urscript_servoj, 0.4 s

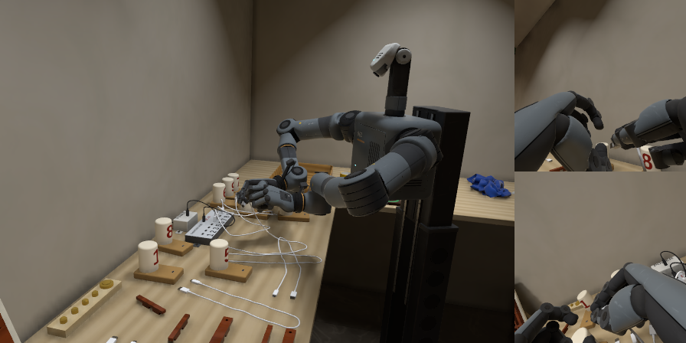R joints 61 62 -98 127 -30 -66 -170, 528 -9 192, 55 78 -31, 83 -56 4, 0, tips 17 40 123, 24 51 125, 6 55 124, -14 43 56. L joints 65 53 -87 135 154 96 -46, 520 25 190, 80 -37 -47, -59 -41 -69, 10, tips 17 -28 108, 26 -65 109, 6 -44 74, -13 -40 66. Torso joints 695. Base. Camera 698 1164 607, -17 -95 -26, -99 17 3
servoj([1.0572, 1.0810, -1.7026, 2.2138, -0.5203, -1.1470, -2.9654]) # right
rq_move(255) # right
set_thumb([0.017, 0.040, 0.123]) # right
set_index([0.024, 0.051, 0.125]) # right
set_middle([0.006, 0.055, 0.124]) # right
set_ring([-0.014, 0.043, 0.056]) # right
servoj([1.1382, 0.9164, -1.5258, 2.3485, 2.6819, 1.6669, -0.7968]) # left
rq_move(229) # left
set_thumb([0.017, -0.028, 0.108]) # left
set_index([0.026, -0.065, 0.109]) # left
set_middle([0.006, -0.044, 0.074]) # left
set_ring([-0.013, -0.040, 0.066]) # left
set_torso([0.695])
set_base([0.000, 0.000, 0.0000])

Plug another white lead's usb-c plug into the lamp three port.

servoj([1.0561, 1.0840, -1.7033, 2.2186, -0.5231, -1.1495, -2.9655]) # right
set_thumb([0.019, 0.060, 0.115]) # right
set_index([0.023, 0.039, 0.120]) # right
set_middle([0.006, 0.044, 0.117]) # right
set_ring([-0.013, 0.043, 0.056]) # right
servoj([1.1388, 0.9135, -1.5268, 2.3507, 2.6794, 1.6730, -0.7986]) # left
set_ring([-0.013, -0.040, 0.067]) # left
set_base([-0.003, 0.000, -0.0029])
